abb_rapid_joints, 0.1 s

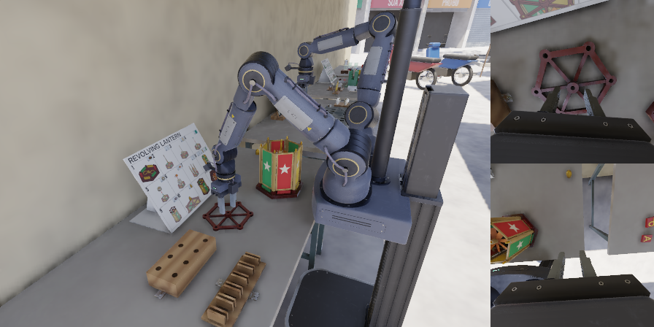R joints 14 -4 2 106 -21 75 -7, 340 -350 1148, 0 0 -100, 0 -100 0, 28. L joints 0 46 -7 105 -30 31 5, 455 228 862, 0 0 -100, -27 -96 0, 46. Torso joints 584. Base. Camera 8 988 1460, 40 -81 -43, -90 -43 -2
T_ROB_R: MoveAbsJ [13.6,-3.7,1.8,105.6,-20.5,74.5,-7.0], vmax, fine, tool0;
T_ROB_R: g_MoveTo 27.7;
T_ROB_L: MoveAbsJ [0.4,46.2,-7.5,104.8,-29.6,30.7,4.5], vmax, fine, tool0;
T_ROB_L: g_MoveTo 46.3;
Set_torso [584.3];
Set_base [0.0,0.0,0.0];

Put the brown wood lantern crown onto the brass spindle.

T_ROB_L: MoveAbsJ [0.4,46.6,-7.6,104.7,-29.7,30.3,4.7], vmax, fine, tool0;
Set_base [0.1,-0.1,0.0];
